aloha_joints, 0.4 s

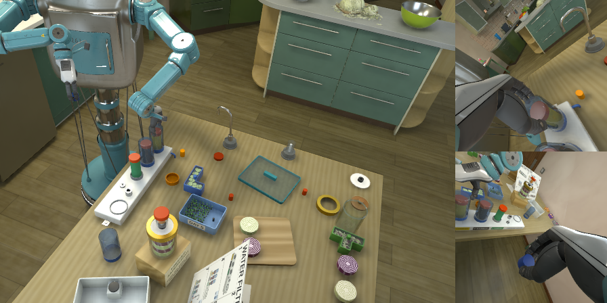R joints 84 18 -85 125 47 -95 86, 375 12 280, 0 0 -100, 96 28 0, 22, tips 15 25 124, 21 63 125, 4 62 125. L joints 88 43 -109 80 108 -100 -151, 392 319 158, 0 0 -100, 99 -12 0, 51, tips 16 -12 125, 21 -79 125, 4 -78 125. Torso joints 439. Base. Camera 1531 533 1146, -72 6 -69, -1 100 9
[1.535, 0.750, -1.908, 1.405, 1.890, -1.738, -2.638, 0.53, 0.016, -0.012, 0.125, 0.021, -0.079, 0.125, 0.004, -0.078, 0.125, 1.468, 0.309, -1.489, 2.174, 0.826, -1.661, 1.507, 0.23, 0.015, 0.025, 0.124, 0.021, 0.063, 0.125, 0.004, 0.062, 0.125, 0.439, 0.000, 0.000, 0.000]

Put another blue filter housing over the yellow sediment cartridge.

[1.534, 0.732, -1.914, 1.421, 1.837, -1.761, -2.727, 0.38, 0.017, -0.036, 0.121, 0.020, -0.064, 0.122, 0.004, -0.071, 0.124, 1.467, 0.309, -1.489, 2.172, 0.826, -1.659, 1.506, 0.08, 0.016, 0.040, 0.120, 0.021, 0.052, 0.121, 0.004, 0.059, 0.124, 0.438, 0.000, 0.000, 0.000]
